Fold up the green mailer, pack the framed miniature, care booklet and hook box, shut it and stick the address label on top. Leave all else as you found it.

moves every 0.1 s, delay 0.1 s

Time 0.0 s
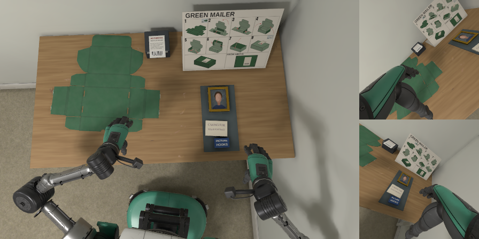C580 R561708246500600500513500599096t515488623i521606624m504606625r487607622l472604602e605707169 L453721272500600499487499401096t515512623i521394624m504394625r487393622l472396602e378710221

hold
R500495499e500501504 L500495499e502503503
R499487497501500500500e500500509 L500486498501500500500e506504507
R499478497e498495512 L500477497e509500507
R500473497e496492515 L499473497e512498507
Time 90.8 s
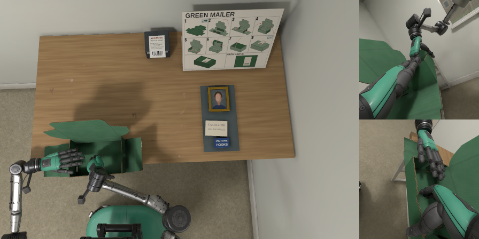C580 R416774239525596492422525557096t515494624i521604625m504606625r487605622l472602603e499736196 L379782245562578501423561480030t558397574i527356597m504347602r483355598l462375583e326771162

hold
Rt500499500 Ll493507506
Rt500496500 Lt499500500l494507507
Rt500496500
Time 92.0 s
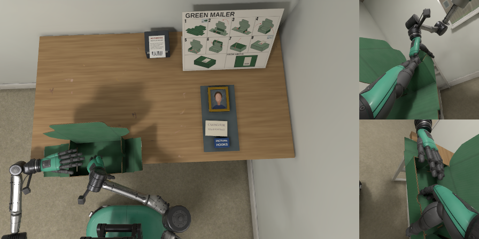C580 R417774239525596492422525557096t516493625i521601626m503607624r487601622l473596606e499736196 L379782244562578500423561479029t556396574i527356597m504347602r483355598l460379586e325771161

Rt499501500r500496500 L500511501491500501500t497499500l496505505
Ri500497500r500496500
Rt499500500i500498500m501494502 Lt500501500
Rt500499500 Lt501501500
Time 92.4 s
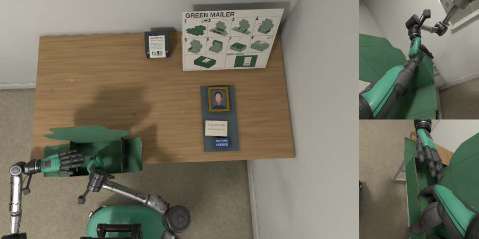C580 R417774239525596492422525557095t515494625i521601626m503607624r487596622l473594607e499736196 L379782243562578498423560478029t554395574i527356597m504347602r483355598l461377585e325771161

Lt502501500l495506505
Ri500498500 Lt501500500
L501510503491499500500t501500500
L501510502490499500500l495506506
L501510502490500501500
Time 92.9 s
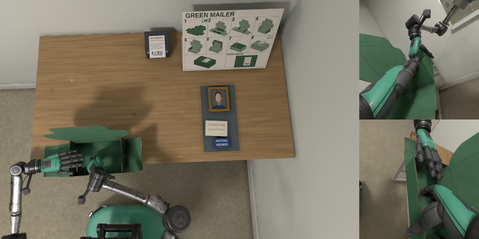C580 R417774239525596492422525557096t516492624i521601625m503607624r487596622l473594607e499736196 L379782243562578498423560477029t556396574i527356597m504347602r483355598l461378586e325771161

R503511500495503496500 L501511502490500501500t500500501l494506506
R499505499495513496500t499500500 Ll494505505
R495496499495522496500 L500511504
R494483500496523496500t500499500i500502501m500494502r500507500l500507497e485489511 Lt499500500l493506506
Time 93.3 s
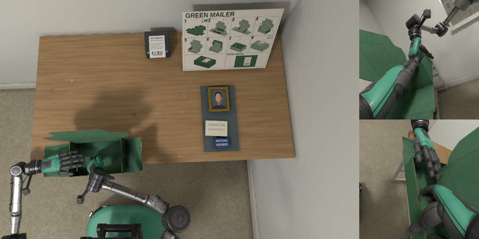C580 R416774239525596489426526562096t515492624i521600625m504608624r487595622l472595607e498736196 L380782242562578496423560476029t556396574i527356597m504347602r483355598l461377585e325771161

R494469502498517498500t500497499i500505500m500500501r500510500e487483511 Lt500500501l494506505
R497459503499510499500i500504500r500508500l500507497e491480510
R504456505499503501500t500504500i500494500m500496499r500494500l500494503 Ll495507506
R516459508501495503500t500511501i500488501m500489500r500489500l500490504 Lt501501501l496505504
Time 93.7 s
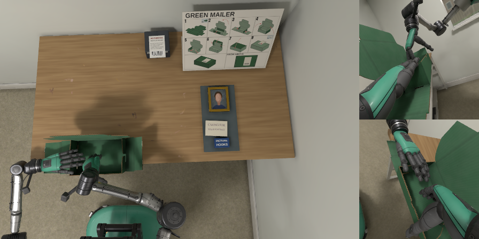C580 R414763238523595480445529578096t515490624i521604625m504604626r487604622l473600604e494731200 L380783242562578495423559475029t556396574i527356597m504347602r483355598l459378587e325771161

R528465510502488506500t500514501i500488500m500489500r500489500l500491504 Lt500501501l496504503
R540472512504482509500t500512500i500489500m500488500r500490500l500492502 Ll496503503
R548476513505477511500t500510500i500489500m500488500r500489500l499496500 Ll497503503
R552479514505475512500i500495500m500493500r500494500l499498500 Ll497503503
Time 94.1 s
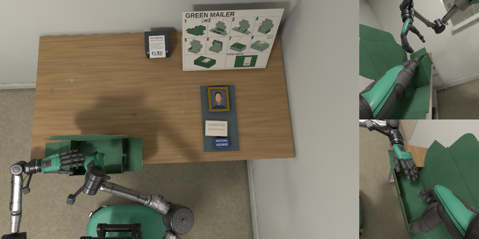C580 R425747241517598487432522570072t515504625i521590625m504591626r487592622l473589609e503727197 L379783242562578494424559475029t556396574i527356597m504347602r483355598l459378586e325771161

R552482514505476513500t500510500i500495500m500498500r500494500l499499499 Lt499500502
R553488514505477514500t500501500i500498500m500498500r500498500l499504498 Ll498504503
R554495514506479516500t500503500i500497500m500496500r500496500l499503498
R554504514506482518500t500508499i500494499m500495499l499501498 Lt499501502l498503503
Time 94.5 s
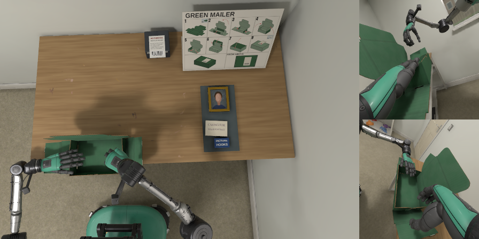C580 R446739247501600498409502542056t515513625i521582626m504585625r487583622l473582611e518728185 L379783242562578494424559475029t556396574i527356597m504347602r483355598l459378586e325771161

R554512513505484521500t500499500i500499500m500499500r500499500l499501498 Lt500501502
R552520512505486522500t500499500m500499500r500499500l500497499e510513480
R547525511505488523500i500502500l500501499
R537528508504491524500 Lt500501502
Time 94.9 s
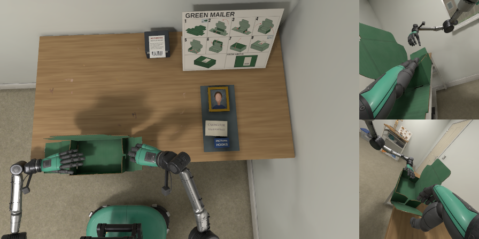C580 R467742252471596504406471518052t515514625i521580625m504581625r487581622l473582609e525733175 L379783242563578494424559474029t556396574i527356597m504347602r483355598l460377585e325771161

R525532505503494525500 Lt501501502
R512535501503497524500 Lt501502502
R502538498502499524500
R496539496502500524500 Lt500501502
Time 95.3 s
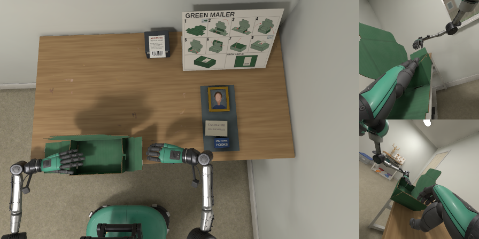C580 R478753253439579506421438507053t515513625i521580625m504580625r487581622l473583609e523743171 L379783242563578494424559474029t556396574i527356597m504347602r483355598l460377585e325771161

R494535496501501522500
R496521499500501513500
R498508501
Lt500501502
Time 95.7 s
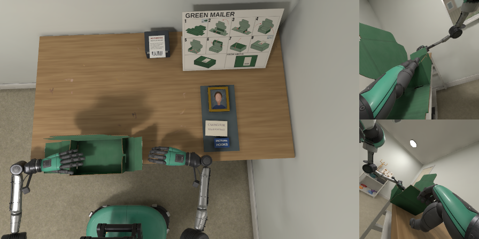C580 R476765252418557508443418506053t515513625i521580625m504580625r487581622l473583609e517754169 L379783242563578494424559474030t557396574i527356597m504347602r483355598l460377585e325771161

R499501501500500499500
hold
Lt501502502
Lt500501502
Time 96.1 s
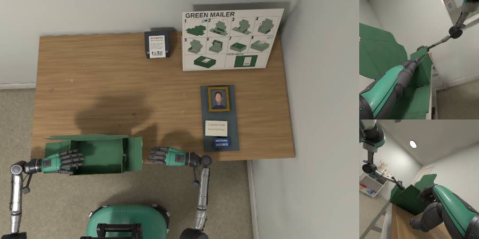C580 R476765252419557509443418505053t515513625i521580625m504580625r487581622l473583609e517754169 L379783242562578494424559474030t557396574i527356597m504347602r483355598l460377585e325771161

Lt499501502
R499501502
R499501503 Lt498501502
hold
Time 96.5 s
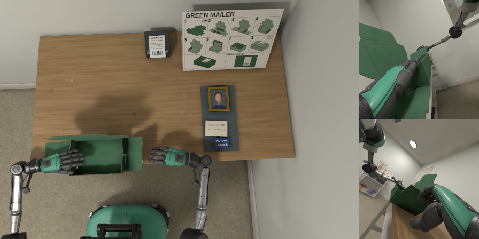C580 R476765252419558509443418505053t515513625i521580625m504580625r487581622l473583609e517754169 L379783242563578494424559474030t556396574i527356597m504347602r483355598l460377585e325771161

Lt499501502
Lt498501502
hold
L501509502
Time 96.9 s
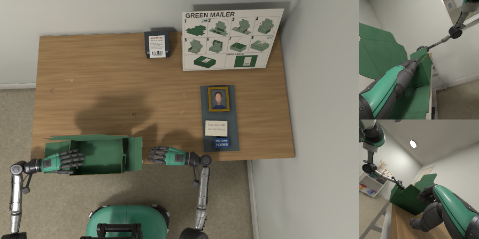C580 R475765252419558509443418505053t515513625i521580625m504580625r487581622l473583609e517754169 L379783242562578494424559474029t554396574i527356597m504347602r483355598l460377585e325771161

L501509503496500501500t501501502
L501509504497500501500t500501502
L501509505
L500509505
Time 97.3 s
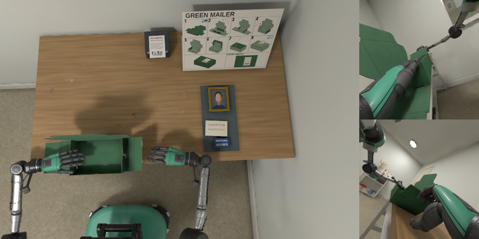C580 R475765252419558509443418505053t515513625i521580625m504580625r487581622l473583609e517754169 L379783243563578494424560475029t555396574i527356597m504347602r483355598l460377585e325771162

L501509505497500501500t500501502l497503503
hold
hold
hold
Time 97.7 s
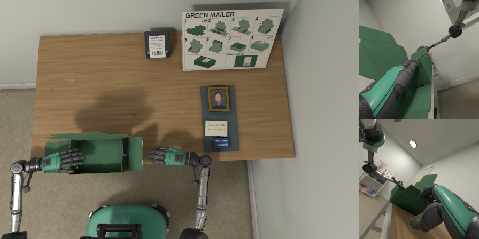C580 R475765252419558509443418505053t515513625i521580625m504580625r487581622l473583609e517754169 L379783244563578495424560476029t554396574i527356597m504347602r483355598l461377585e326770162

R487501502500501502500e501503496 L501509503
R473501502500502504500e499508493 L500509504496499501500l496503503
R467500502
R468495503 L500509503497500502500
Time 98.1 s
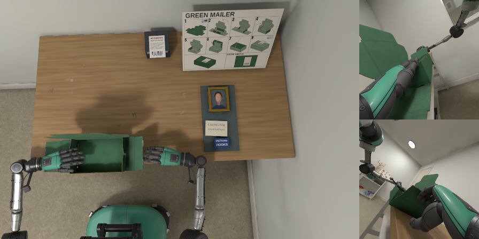C580 R468765252417555510445416506053t515513625i521580625m504580625r487581622l473583609e517755168 L379783245563578496424560476029t554396574i527356597m504347602r483355598l460377585e326771163

R469490503500499498500 L501509504497500502500
R469488503499497496500 L501509504497500501500
R469488503499495496500
R470491503500495497500t500501500l500499500 Lt500502503l497503502
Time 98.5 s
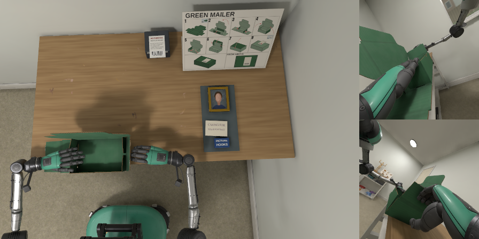C580 R455761252419558507442418505052t515513625i521580625m504580625r487581622l473583609e515757169 L379783245563578497424560477029t554395574i527356597m504347602r483355598l460377586e326771163

R472495504500496500500e490500511
R474499504500497503500e488502510
R477502504500497505500i500500501e487505508
R479504504501498504500i500502501l500501500e487506507
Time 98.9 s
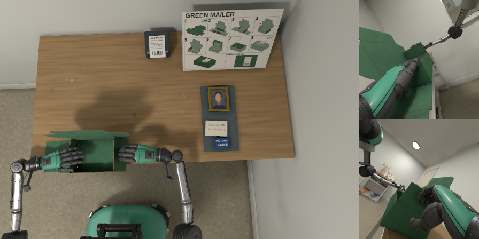C580 R444759253418557502443418501051t515514625i521579625m504580625r487581622l473582609e510757174 L379783245563578497424560477029t554395574i527356597m504347602r483355598l460378586e326770163

R481505504502500498500
R483504504504503493500t500499500i500505500m500501500r500501500 Ll497502502
R488504504505506487500
R491504505506508483500t500498500i500504500m500502500r500502500l500501500 Lt499502504
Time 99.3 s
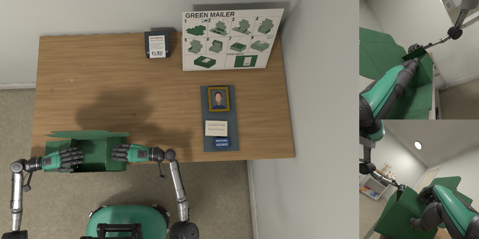C580 R437760254420560506440420499053t515513625i521581626m504580625r487581622l473583609e507758175 L379783245563578497424560477029t553395574i527356597m504347602r483355598l460378585e326771163

R491505505507508482500
R492505505508507482500t499499500 Lt498501504l497502503
R492506505509507482500 Lt497501503
R493507506510507482500i500499500 Lt498501503
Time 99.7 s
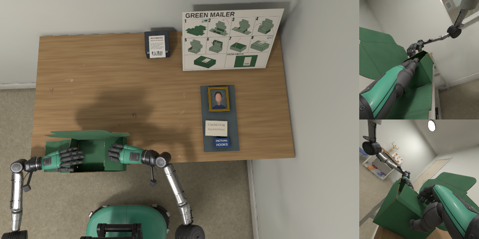C580 R435762256440577521421439499059t515510625i521585626m504582625r487582622l473584609e513754174 L379783245563578497424560477029t553395575i527356597m504347602r483355598l460376584e326770163

R494508506510506484500t500504500m500499500r500496500l500496500 Lt500502502l497505505
R494509506510506485500t500509500i500496500m500498500e508488501 Lt500502502l496506506
R495511506510505485500 Lt502502502
R496511506511504485500 Lt501502502l496503503
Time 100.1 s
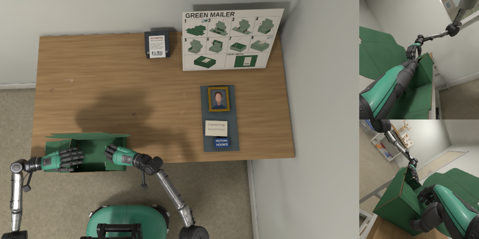C580 R433765259462584538409459499056t515511625i521584626m504581625r487579622l473581609e516749174 L379783245563578497424560477028t550395575i527356597m504347602r483355598l460378587e326770163

R497512505511503486500m500499500r500499500 Lt501501502l497503503
R497511505510503487500 Lt500501502l497504503
R498511506509503488500t501507499i500496500m500497500r500497500l499497500 Ll497505505
R499510506509502489500 Ll497504504
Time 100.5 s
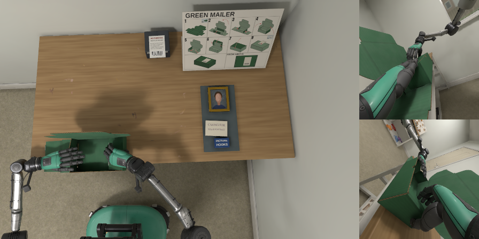C580 R433769260481583552402478499052t515514625i521582626m504580625r487578622l473580609e518746175 L379783245563578498424560477028t550395575i527356597m504347602r483355598l460379587e326770163

R500510505508501490500i500495499r500497500l500497500 Ll498501501
R501510505507501491500t500507499i500494499m500497499r500497500l500497500 Ll498500499
R502509505506500492500t500508499i500494499 Lt501501501l498502501
R503508505505500492500t500509499i500494500m500497499r500498499l500498500 Ll498503502
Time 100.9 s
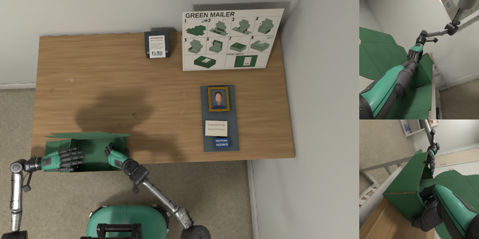C580 R434772262494578562400492499044t515518624i521579625m504576625r487574622l472576609e518746175 L379783245563578498424561477028t550395575i527356597m504347602r483355598l460377585e326770163

R504508504504500491500t501510499i500494500m500497500r500498500l500498500 Ll498502502
R504507503502500491500t501509499i500493500m500496500r500498500l500498500 Ll497503502
R504505503501500491500t501508499i500492499m500496500r500497500l500497500 Ll497502501
R504504503500501492500t501508499i500491499m500495500r500496500l500496500 Ll497502501
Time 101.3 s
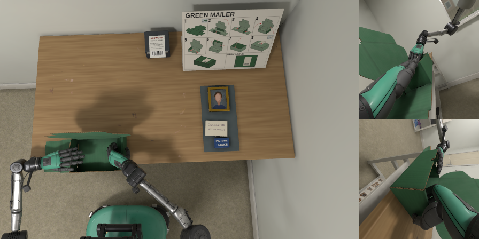C580 R436774263503575566400505499032t515527623i521574625m504572624r487572622l472574609e518746176 L379783245562578498424561477028t550395575i527356597m504347602r483355598l461377585e326770163

Rt500508499i500491499m500495500r500496500l500496500 Ll497502500
R501502503500500498500t500509498i500491499m500495500r500496500l500496500 Ll497502500
Rt500510497i499490498m500495499r500496500l500496500 Ll496503501
Rt501512497i499488498m500495499r500496500l500496500 Ll497502500
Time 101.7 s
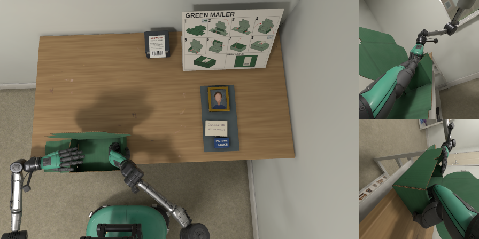C580 R437774263508574566401511499023t516531623i521570625m504567625r487567622l473569609e517745177 L379783245562578498424560477028t550395575i527356597m504347602r483355598l461377585e326770163

Rt501513496i499487497 Lt500501501l497501499
Rt501514496i500487497m500495499 Ll497500498
Rt501516495i500486496m501494498r500499500l500499500 Lt500500501l497500497
Rt501518494r500499500l500499500 Ll497500497
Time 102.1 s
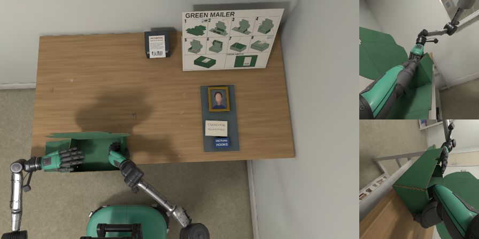C580 R436774263507575566401511499022t516531623i521569625m504566625r487564622l473566609e517745177 L379783245562578498424560477028t550395574i527356597m504347602r483355598l460376584e326770163

Rt501519494i500486496m500494498 Ll497500497
Rt501520493i500486496m500494498r500499500l500499500 Lt501502502l498500497
Lt501502503l499501499
R500502501500500501500t501522492i499484496m501493498r500499500l500499500 Lt501503503l499501501
